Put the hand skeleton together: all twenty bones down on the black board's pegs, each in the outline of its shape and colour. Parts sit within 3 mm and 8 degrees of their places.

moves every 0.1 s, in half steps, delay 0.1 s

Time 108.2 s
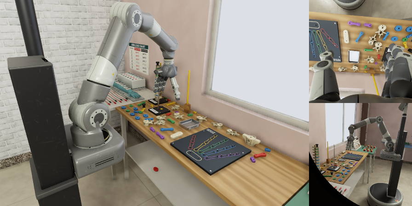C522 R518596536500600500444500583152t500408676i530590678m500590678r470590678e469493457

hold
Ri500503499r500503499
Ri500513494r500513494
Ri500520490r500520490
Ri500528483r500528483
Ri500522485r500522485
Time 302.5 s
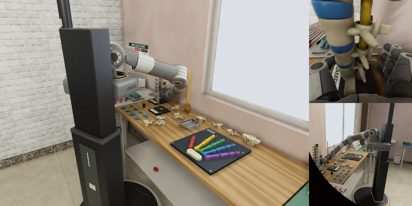C522 R508643671456525586589500545127t500424676i530574678m500574678r470574678e531568532

R496512501
R496512501
R496512501
R499510501e496498507
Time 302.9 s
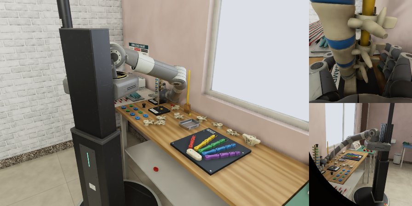C522 R507646671456525586589500545127t500424676i530574678m500574678r470574678e530569533

R500506500
R500504500499500499500
hold
hold
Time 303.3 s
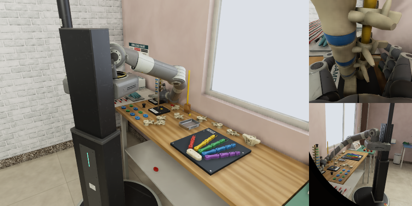C522 R507646671456525586589499545127t500424676i530574678m500574678r470574678e529569534

R501502499
R504502496
R506502492497502500500
R507502487494502500500
R511502480493502499500
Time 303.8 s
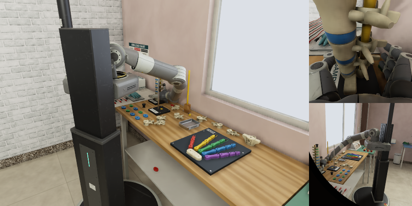C522 R508646670457526586589499545127t500424676i530574678m500574678r470574678e531568532

R514502477493502499500
R517502472492502497500
R517502469490502499500
R518502467490502499500
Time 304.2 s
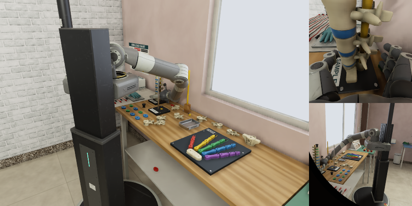C522 R511646665459532586590499543127t500424676i530574678m500574678r470574678e534563528

R518502467492502497500
R518502467492502497500
R516502467490502499500
R514502466490500499500
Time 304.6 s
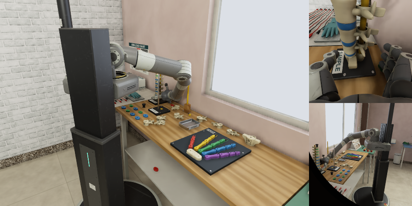C522 R515646658461537584591499542127t500424676i530574678m500574678r470574678e537557523

R511502463492500500500
R508500463490502501500
R506500463489502503500
R499500465490502504500
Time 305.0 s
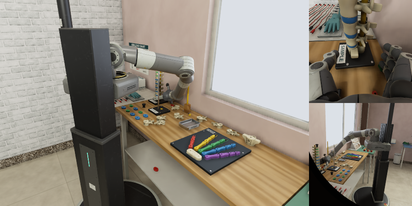C522 R517646651462543582591500541127t500424676i530574678m500574678r470575678e539551519

R494500466490504504500
R490498470489504506500r500499500
R489498475489502506500
R487500479492502506500r500498500
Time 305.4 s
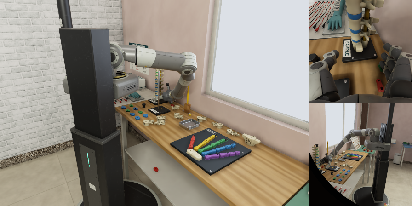C522 R516645644463547580592505539127t500424676i530574678m500574678r470575678e540546515

R489500483493502504500
R492500489496502504500r500498500
Rr500498500
R497502497497500503500
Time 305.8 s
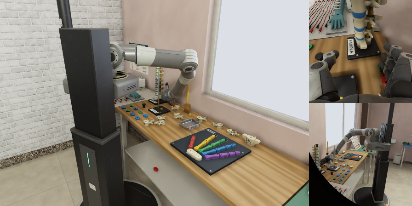C522 R514645641464549579592508537127t500424676i530574678m500574678r470574678e541544513

hold
R500502500
hold
Rr500500501
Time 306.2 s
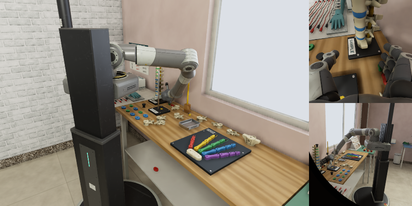C522 R514645641464550579592509537127t500424676i530574678m500574678r470573677e541543514

hold
hold
R499500501
R499496501500502503500
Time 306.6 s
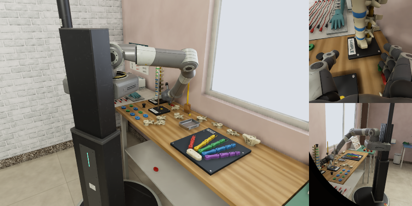C522 R514645641464550578592508537127t500423676i530574678m500574678r470573678e541543514

R499490501
R501484501500502503500t500503500i500497500m500497500r500498500
R511476500499502504500i500498500m500498500r500499500
R521472499499504504500
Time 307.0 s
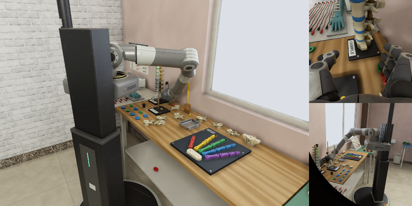C522 R514642641464550579593510536125t500425676i530573678m500572678r470573678e541542513

R534468494496504504500t500504500i500496500m500496500r500496500
R545468486493504504500i500495500m500495500
R551466477493506504500t500503500i500495500m500495500r500496500
R548468466492506503500t500503500i500494500m500495500r500496500
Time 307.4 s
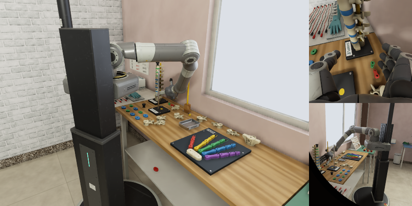C522 R523635639465552578594514532117t500428676i530569678m500568678r470569678e541533513

R540472458492504503500i500495500m500495500r500495500
R530476450490502501500t500507500i500494500m500495500
R517482443490498499500t500504500m500496500r500495500
R508486438490496499500t500503500r500496500
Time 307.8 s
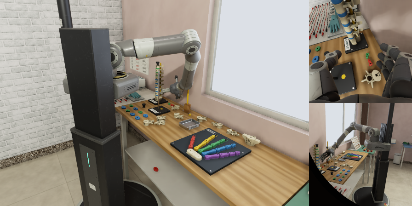C522 R531629627467557575594518528106t500433676i530562678m500562678r470564678e540517509

R503490435490492496500t500503500
R497492432490486493500t500504500r500498500
R494496429492480492500t500501500i500499500m500498500r500499500
R494500426490474490500t500501500i500498500r500498500
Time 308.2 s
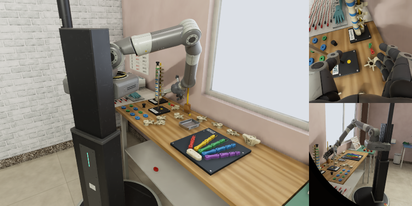C522 R531628614464563569593516534103t500435676i530561678m500561678r470561678e539509506

R494504424492468489500t500501500i500499500m500499500r500499500
R494506424494464486500t500502500
R499508425496462484500i500501500m500501500
R501508428497460486500
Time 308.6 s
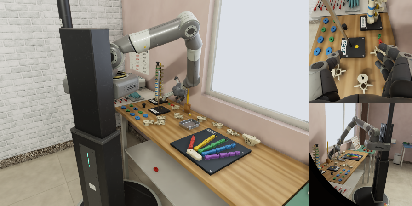C522 R530629595455571555582508557101t500436676i530560678m500560678r470560678e535499505

R501508436499462487500
R503508446497468489500
R504506456499474490500
R503504469500478494500
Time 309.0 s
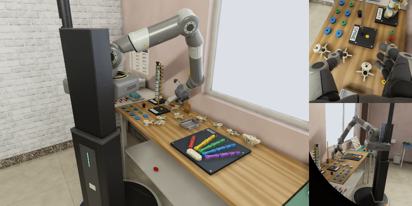C522 R530630582450576543566501575101t500437676i530560678m500561678r470560678e535497505

R501504479500484497500
R501502487500492497500
hold
R500500497
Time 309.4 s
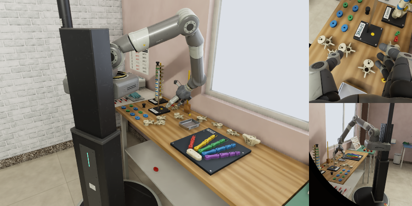C522 R530631579449576539561500579101t500437676i530560678m500561678r470560678e535497505

hold
hold
Rr500501500
Rt500496501i500509500m500504501r500510500
Rt500487502i500528498m500514502r500528498
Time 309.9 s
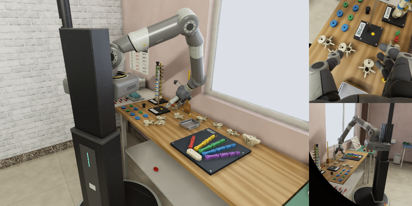C522 R530631578449576539561500579101t500437676i530561678m500561678r470561678e534497505

Rt500477502i500543492m500518502r500542492
Rt500476500i500552481m500518501r500551480
Rt500483498i500535483m500517498r500535483
Ri500520487m500511498r500521487
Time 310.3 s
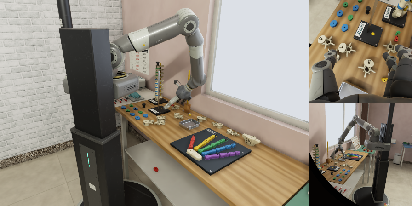C522 R530631578449576539561500579150t500411678i530617663m500584680r470616663e534497505

Rt500497499i500508493r500509493
Rt500497499
R500500500500498500500t500503499i500502498m500496500
R499496501t500511500m500488500
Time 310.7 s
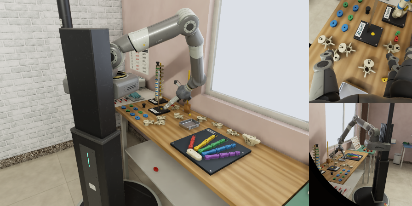C522 R530631578449576539560500580152t500409676i530624657m500589678r470622659e534497505

R497494503499496499500
R494490506496490496500t500510499m500489499
R492488511496482493500t500508499m500489499r500503497
R486488520496472490500t500507500m500489500
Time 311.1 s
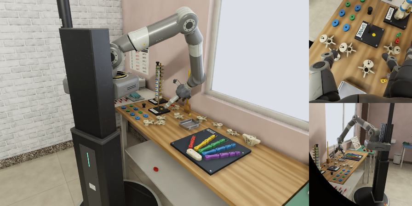C522 R529629580448579534554500584128t500422676i530625657m500573678r470622660e533494509

R480492525493462487500t500506500m500488500
R480494531492454483500t500507499m500487500
R479496535493450482500t500508499m500488500
R482498535496450482500t500508499m500488500
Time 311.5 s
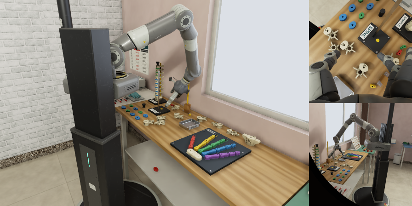C522 R525628586450586513524500597105t500430676i530625657m500558678r470621660e528491524

R486498537499450482500t500509500m500488500
R490500538500450483500t500509500m500488500
R492504540500450486500t500510500m500488500
R494506540501452487500t500510500m500488500
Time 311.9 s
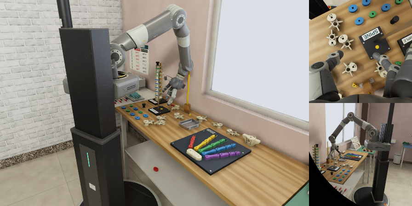C522 R523628593460591495486499599082t500439676i530625657m500544678r470621660e522490538

R497508540501452487500t500510500m500488500
R499510538503454489500t500510500m500488500
R501512538504456490500t500512500m500488500
R503512537506458492500t500512500m500488500
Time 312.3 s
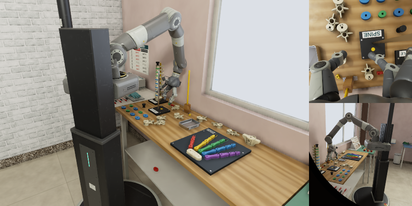C522 R523630602471594485452499588056t500451676i530625657m500530678r470621660e518493549

R506512537506458492500t500512500m500495500
R507514535504458493500t500512500m500495500
R507516535506460494500t500512500m500496500
R510516535506460494500t500512500m500497500
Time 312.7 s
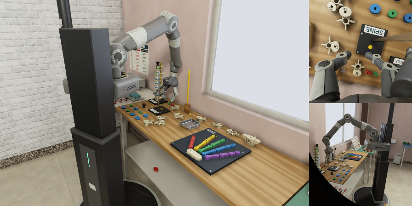C522 R525633610481596481427499568035t500464676i530625657m500522678r470621660e515498556

R510516535504460496500t500512500
R510516535504462496500t500501499i500499501m500497499r500503497
R511516534506462497500t500500499i500495504m500496499r500501499
R513516535506462497500t500502500i500500501m500499500r500504496
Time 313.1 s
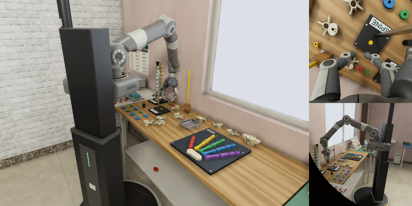C522 R527637617489597480410499543025t500471675i530624658m500519677r470620661e513503562

R513516533506462497500t500504500i500498502m500498500r500503497
R511518534507460499500i500496503r500501499
R513518533507460499500i500502499m500502500r500505496
R514516531507460499500i500502498m500500499
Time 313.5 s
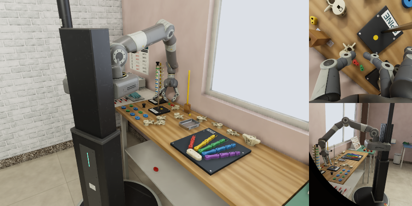C522 R530641625496598482401499514020t500475675i530620660m500518678r470619662e512509565

R511516531506462500500t500501500i500499501m500499499r500503497
R510516530506464500500t500499500i500502499m500500501r500504497
R510514527506466500500t500501500i500498502m500498500r500501499
R511514523504468501500i500496503r500501499
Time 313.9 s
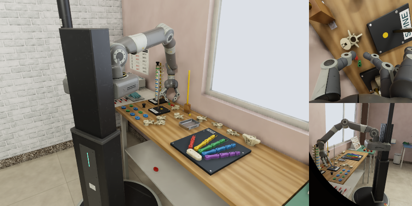C522 R533645631500599485401498485020t500475675i530623658m500518678r470621660e512514568

R510512521504472501500t500502500i500494505r500499501
R507514518504476501500i500494505r500499501
R508510517504478501500t500501501i500506495m500504501r500505496
R507510513503482503500
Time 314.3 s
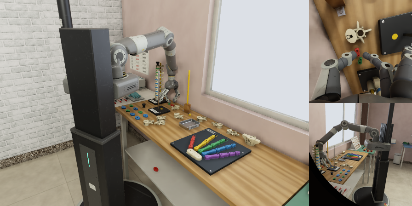C522 R535647636502599488406497466017t500477675i530618663m500517677r470620662e512519569

R504510510501486501500r500505496
R503510506503490500500r500504496
R501508504
R501504501500498500500
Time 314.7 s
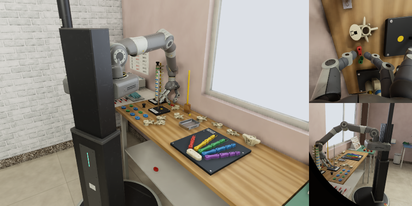C522 R535649637502599489409497459020t500477676i530625657m500520678r470624657e512521569

R501504501500498500500
hold
hold
hold
R500508500
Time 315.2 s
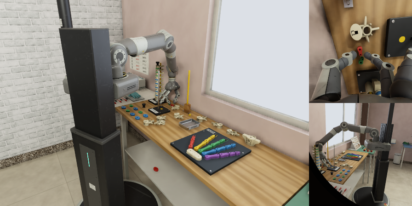C522 R536650637502599489409497458020t500477676i530625657m500520678r470625656e512522569

R499518499
R499520499
R500516500t500505500m500496500
R500510500t500506500m500495500
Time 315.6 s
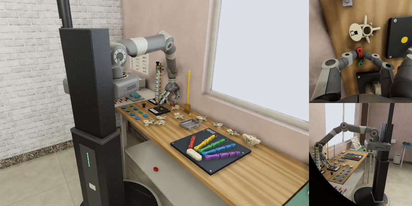C522 R536653637502599489409497458020t500477676i530625657m500520678r470625656e512525570

R500506500t500506500
Rt500506500m500495500
Rt500506500m500495500
Rt500506500m500495500
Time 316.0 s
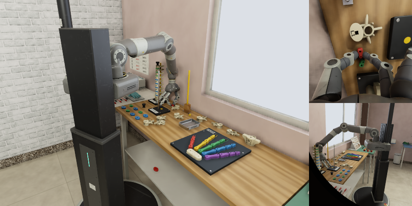C522 R536654638502599490409498458009t500483676i530625657m500515678r470625656e512525570

Rt500502499m500498499r500499501
Rt500502498i500496504m500496498r500495504
Ri500494505r500494505
R497498497t500504499i500494505m500495499r500493505
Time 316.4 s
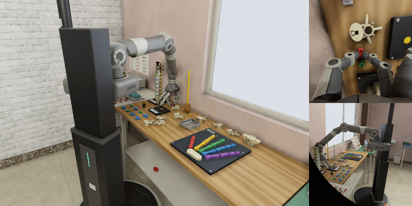C522 R536654638502599490409498458007t500484676i530622660m500514678r470621659e512525570

R497494497i500496503m500496499r500495504
R500486500i500495503r500496504
R500480500i500495504m500495498r500497503
R500486500r500496503
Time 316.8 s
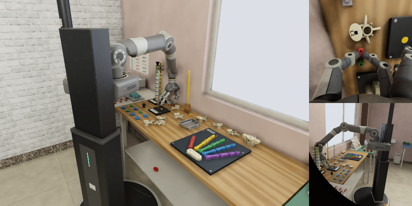C522 R535651637502599489409497458006t500484676i530615664m500514678r470616664e512523569

Rr500498501
Ri500498501r500498501
hold
R500498500
R499494499500502500500
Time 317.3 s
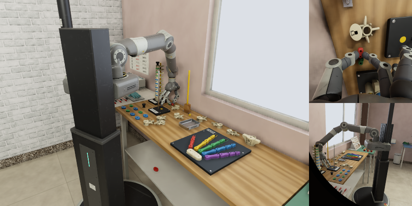C522 R535651637502599489409497458006t500484676i530612666m500514678r470613666e512522569

R499488496500506500500
R497480486500520500500
R496472473501538501500e516464476
R496468459503554503500e521452465
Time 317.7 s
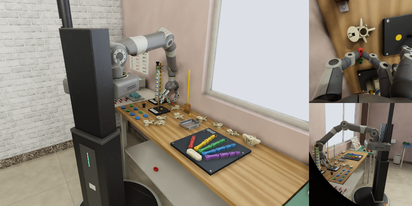C522 R535647634500599490404497473006t500484676i530613666m500514678r470613666e513517567

R496466448504566501500e523442458
R497470438504574501500
R501474428503576503500
R511480418503574503500
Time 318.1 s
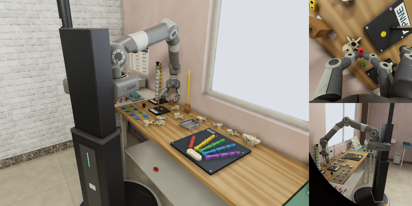C522 R534640621495600495404496526006t500484676i530613666m500514678r470613666e518503556

R518486411503572503500
R523490401503570503500
R525494395503562503500
R528498395503550503500
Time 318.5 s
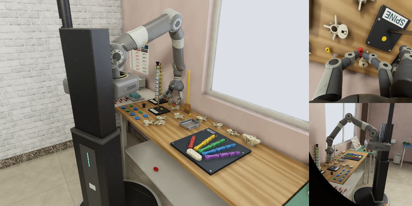C522 R539638600492600501430494571006t500484676i530613666m500514678r470613666e521492542

R530502394501540504500
R528504395501528504500
R528506395501516504500
R527506394501504504500
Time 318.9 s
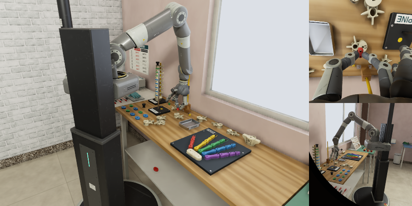C522 R544638580491599504447491584006t500484676i530613666m500514678r470613666e524488531

R524506394499492504500
R523508395497482503500
R521508397497476503500
R521510397497470503500
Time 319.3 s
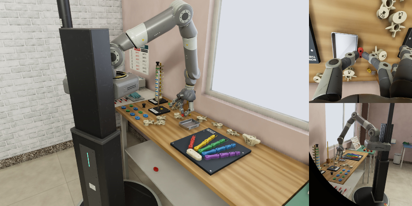C522 R550640554488599503439490579006t500484676i530613666m500514678r470613666e529487511

R520510395496466501500
R518510397494464500500
R518510397494462497500
R516512397496462496500
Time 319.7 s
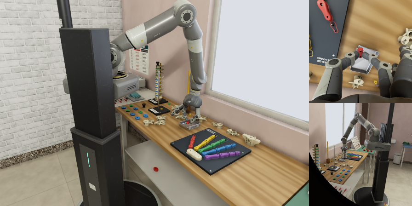C522 R554642531488599497420492559006t500484676i530613666m500514678r470613666e530487498

R516512402496464496500
R511512418496470496500
R510512436497476494500
R507512462499486496500
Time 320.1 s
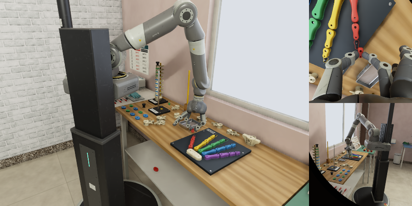C522 R557645512492599492408496538006t500484676i530613666m500514678r470613666e529487491

R501510482499494499500
R501506496499498499500
hold
hold
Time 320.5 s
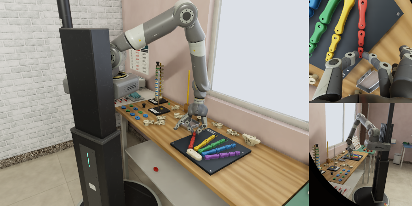C522 R558647510494599492407497536006t500484676i530613666m500514678r470613666e530488491

hold
R497500500
R496502501
R499504501
R500508500
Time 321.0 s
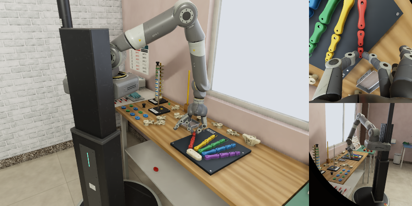C522 R557647510494599491407497536006t500484676i530613666m500514678r470613666e530488491

R500510500
R500512500
R500510500
R500510500
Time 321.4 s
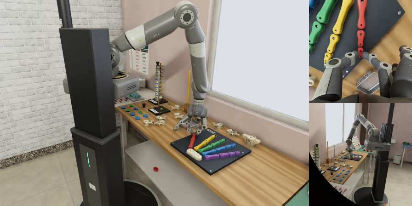C522 R557649510494599491407497536006t500484676i530613666m500514678r470613666e531490492

hold
hold
hold
Rt500502499m500496498
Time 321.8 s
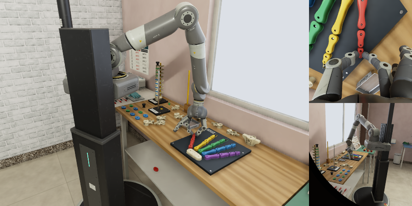C522 R557650510494599491407497536006t500484676i530613666m500514678r470613666e531490492

R500498500t500501500m500499500
R500496500t500499500m500501500
R500494500t500498500m500502500
R501488504t500496500m500503500
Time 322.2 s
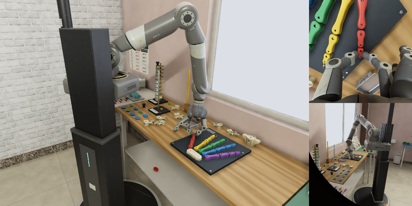C522 R557650510494599491407497536008t500484677i530613666m500515679r470613666e531490492

R503478511t500500499m500499500
R513470533t500495500i500503498m500504500r500503498
R523466559i500507495r500507495
R531476590t500496500i500509493r500509493
